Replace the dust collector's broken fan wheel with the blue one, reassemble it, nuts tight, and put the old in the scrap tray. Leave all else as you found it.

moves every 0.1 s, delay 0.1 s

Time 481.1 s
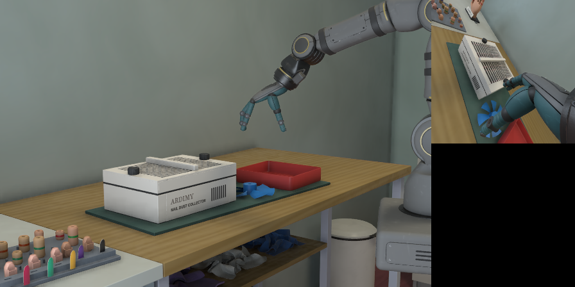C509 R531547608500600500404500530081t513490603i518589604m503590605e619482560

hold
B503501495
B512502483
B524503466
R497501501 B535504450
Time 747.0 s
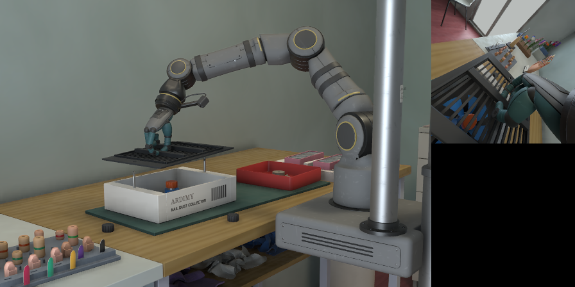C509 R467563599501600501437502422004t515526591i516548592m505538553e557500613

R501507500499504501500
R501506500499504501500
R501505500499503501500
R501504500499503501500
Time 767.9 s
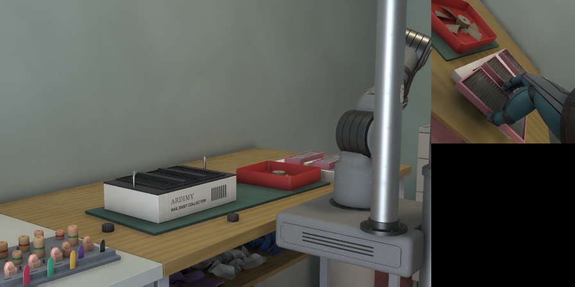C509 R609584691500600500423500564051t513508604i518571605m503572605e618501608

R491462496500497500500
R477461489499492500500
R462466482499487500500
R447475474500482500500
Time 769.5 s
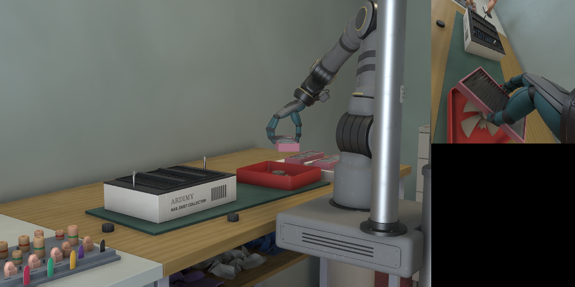C509 R548563660500600500400500497051t513508604i518571605m503572605e594485595

R435491458500476500500
R435491457500476501500
R435491457500476501500
R436491457500476501500
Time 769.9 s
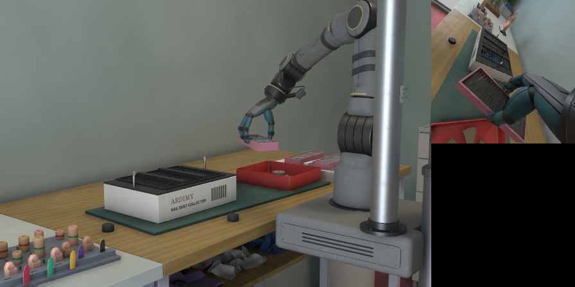C509 R529560647501600500404501472051t513508604i518571605m503572605e590485595

R436492456499476500500
R437492455499476500500
R437492455499476500500
R439495456500477501500t502517498
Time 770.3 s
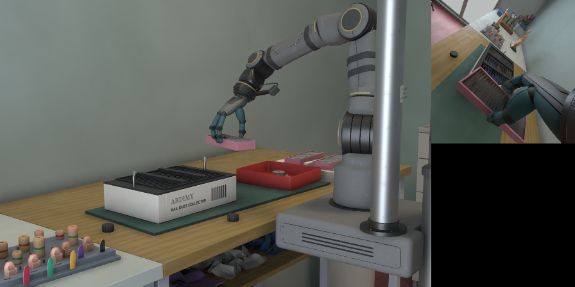C509 R509557634501600500414501449051t513508604i518571605m503572605e586487602

R443500459500479501500
R453511466500483501500
R466522475500487500500
R480527485
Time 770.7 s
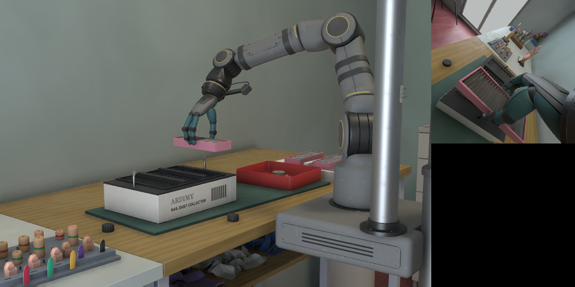C509 R491557622500600500428500431051t514508604i518571605m503572605e577492612

R490527492
R496518497
R499511499
R500504500
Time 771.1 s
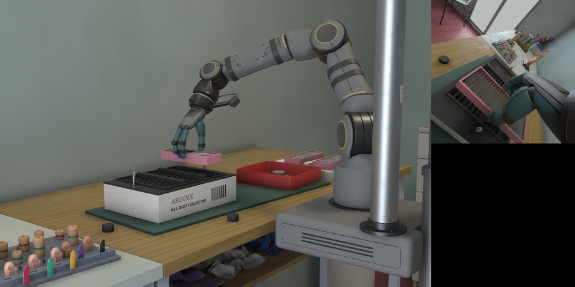C509 R486565618501600500433500426051t514508604i518571605m503572605e572496616

hold
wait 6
R501499501
hold
Rt500518498
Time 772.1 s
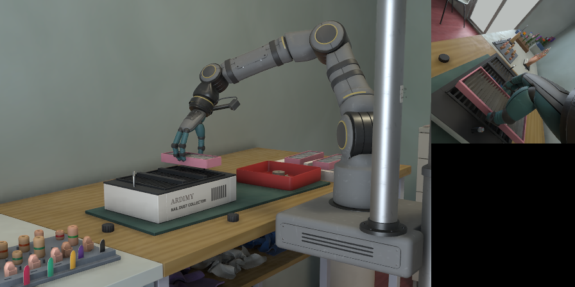C509 R486566618501600500433500426051t514508604i518571605m503572605e572497616

hold
hold
R500501500
R501503500500499501500
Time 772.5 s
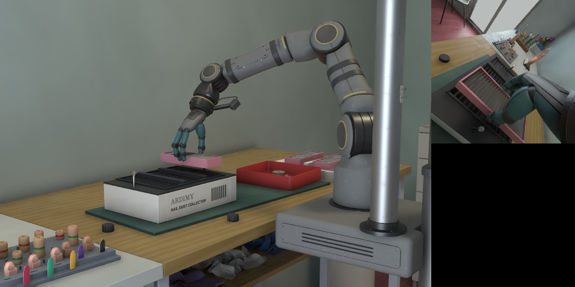C509 R486566618501600500433500426051t513508604i518571605m503572605e573497616

R501506500
R502507500500498501500
R502507500
R502506500
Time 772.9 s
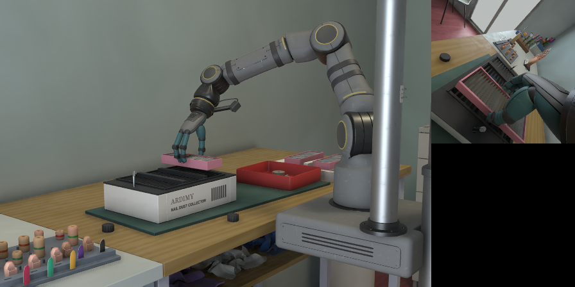C509 R487567618500600500434500425051t513508604i518571605m503572605e573497617

R501506501
R501505501
R500504501
R499503500
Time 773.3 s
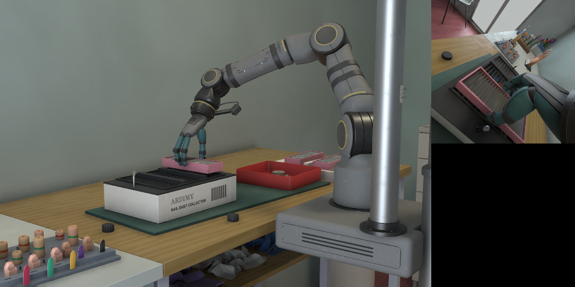C509 R487569618500600500434500425051t513508604i518571605m503572605e573498617

hold
R499503500
R499504500
R500505500
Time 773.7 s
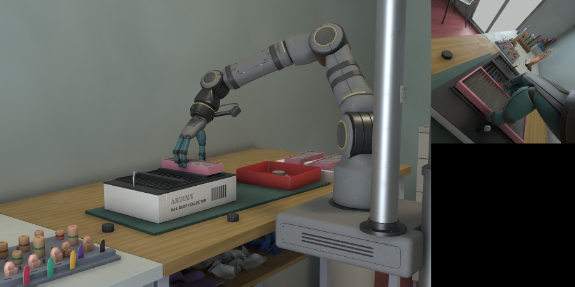C509 R487570618500600500434500425051t513508604i518571605m503572605e572498618

R501504499
R502503499
R501504500
hold
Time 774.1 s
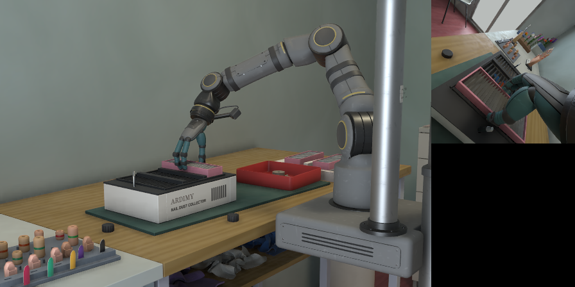C509 R487572618500600500434500425051t513508604i518571605m503572605e572498618

hold
hold
R500500501
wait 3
Rt500514499i499490500m500495500
R500500501500501500500t500505500i500496500m500498500
Rt500499500i500501500m500501500
